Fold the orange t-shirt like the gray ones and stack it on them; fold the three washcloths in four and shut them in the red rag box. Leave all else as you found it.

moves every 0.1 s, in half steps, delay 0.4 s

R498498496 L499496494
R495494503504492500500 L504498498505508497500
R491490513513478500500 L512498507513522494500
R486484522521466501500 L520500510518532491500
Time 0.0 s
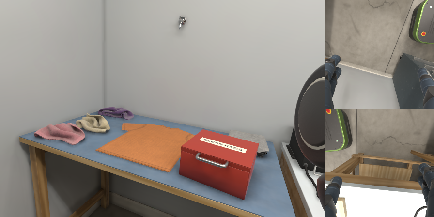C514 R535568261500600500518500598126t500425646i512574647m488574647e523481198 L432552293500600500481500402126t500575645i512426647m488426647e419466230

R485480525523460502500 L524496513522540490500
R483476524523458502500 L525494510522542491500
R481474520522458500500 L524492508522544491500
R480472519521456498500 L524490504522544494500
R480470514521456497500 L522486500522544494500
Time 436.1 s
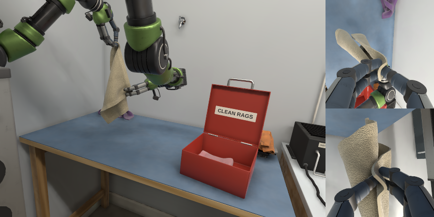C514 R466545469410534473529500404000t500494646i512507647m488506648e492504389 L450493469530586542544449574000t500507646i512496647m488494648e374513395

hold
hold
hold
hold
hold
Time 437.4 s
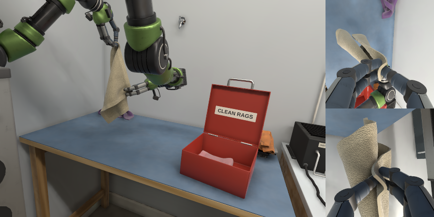C514 R466545469410534473529500404000t500494646i512507647m488506648e492504389 L450493469530586542544449574000t500507646i512496647m488494648e374513395

R516488501501498488500 L502496513496498502500
R525484501503498483500 L502496519495496503500
R530482499504498480500 L502496521493496503500
R532480498505500478500 L502498521492494502500
R533478495506500475500 L500498518492494502500
R534476492507500472500 L496500515490494503500
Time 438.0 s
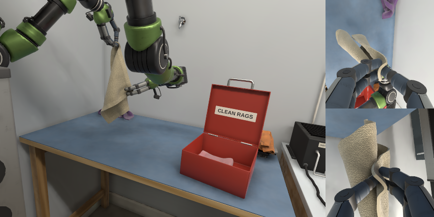C514 R468543470412539472530499405000t500494646i512507647m488506648e492504389 L450493470529587540544451575000t500507646i512496647m488494648e377513396

R535476490507502472500 L495502513491494504500
R536476487507502470500 L494506510491494504500
R537476484507504470500 L492508506489494505500
R539474483508504467500 L491512504488492503500
R540474481508506467500m500478488 L489514501488492503500
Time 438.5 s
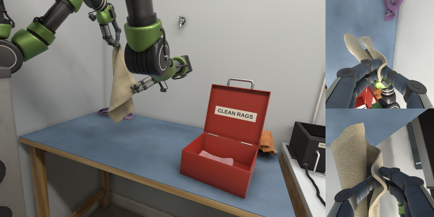C514 R475540469420554474530498405000t500494646i512507647m488506648e492505387 L450493474526590536542456580000t500507646i512496647m488494648e382513401

R541476480509508464500 L491520500488492503500
R540476478509508464500 L490522498487492506500
R540478478509508464500 L494528496487492506500
R540480476509510464500 L495530494487492506500
R540482476509510464500 L497536493488492503500
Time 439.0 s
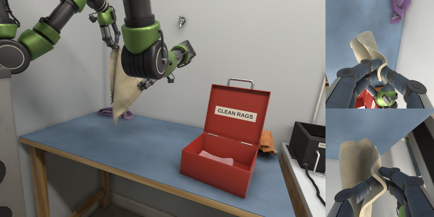C514 R483536466434572480526497403000t500495646i512507647m488506648e490507381 L448496475522593530539464585000t500507646i512496647m488494648e384512403

R540484476509512464500 L498540492488492503500
R540486476509512464500 L500544491487492504500
R537488475508514465500 L502546490487492504500
R535490476508514465500 L505550488487492504500
R535494476506514466500 L507554488489492505500
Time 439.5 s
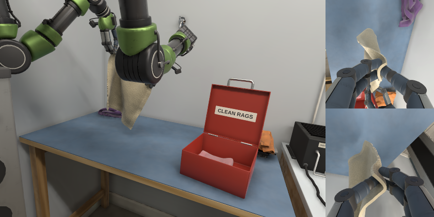C514 R492532462452587490518498402000t500495646i512506647m488506648e488509375 L448503475517596523535473590000t500507646i512496647m488494648e384512403

R534496479507514468500 L510554488489494505500
R534498479507514468500 L512554488491494504500
R532498480506514471500 L514552489490494503500
R529498482506512471500 L514550489490494503500t500474484
R527498482505510473500 L517548489490494503500
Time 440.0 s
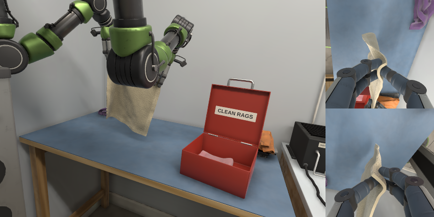C514 R500531458474596498508500400000t500495646i512506647m488506648e485511368 L449513473512598515531482593000t500507646i512496647m488494648e383513402

R526498485504510476500 L515544490493494503500
R524498486505508478500 L516540492493494503500
R521498488504508480500 L515536495
R515498490502504486500 L511524495
L505512497498498501500
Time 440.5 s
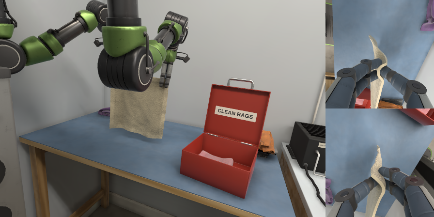C514 R507531455493600503500503400000t500495646i512506647m488506648e482512363 L452524471510599509527489596000t500507646i512496647m488494648e383513402

L499504498
L497500499
hold
L497498499500500500500
hold
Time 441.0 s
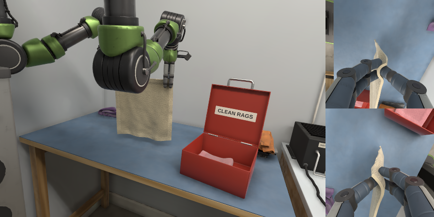C514 R510531453502600505497505400000t500495646i512506647m488506648e481512360 L455528470508599507526492596000t500507646i512496647m488494648e384512402

hold
hold
hold
hold
hold
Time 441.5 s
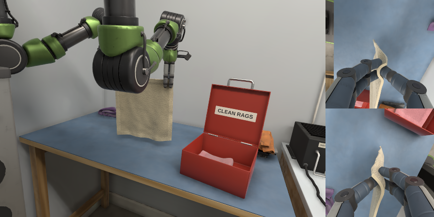C514 R510531453502600505497505400000t500495646i512506647m488506648e481512360 L455529470509599506526492596000t500507646i512496647m488494648e384512402

L495498498
hold
hold
hold
hold
